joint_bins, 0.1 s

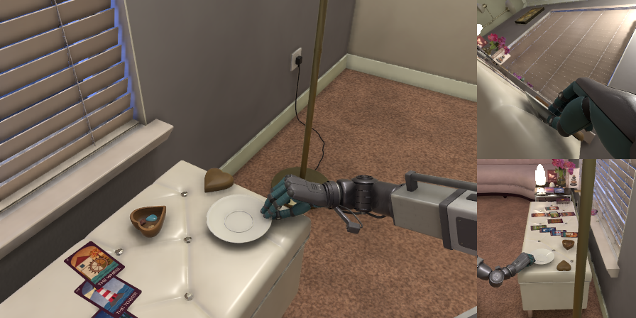R joints 9 66 93 107 -64 -119, 699 102 25, 53 64 -56, 35 43 83, 1, tips 15 35 122, 24 50 120, 7 51 124, -8 28 70, -17 28 62. Torso joints 201. Camera 294 622 700, 54 -57 -62, -73 -69 -1

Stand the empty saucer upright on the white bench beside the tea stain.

128 128 128 128 128 128 14 128 125 128 128 131 130 128 133 129 129 128 129 128 128 128 128
